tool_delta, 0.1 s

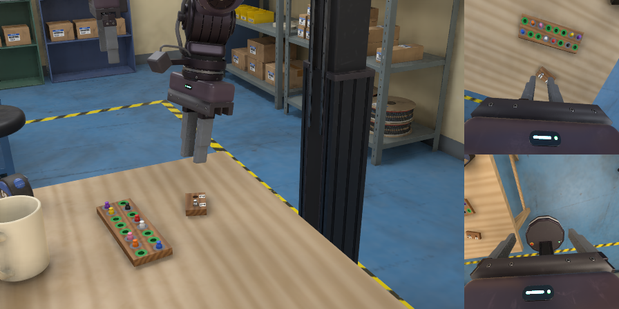R -260 234 1083, 0 100 0, -35 0 94, 110. L -68 333 772, -15 98 -13, -64 1 77, 24. Camera 444, -1 40 92, 100 2 0

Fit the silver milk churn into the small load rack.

R500499500500500500500 L494504537502506493500
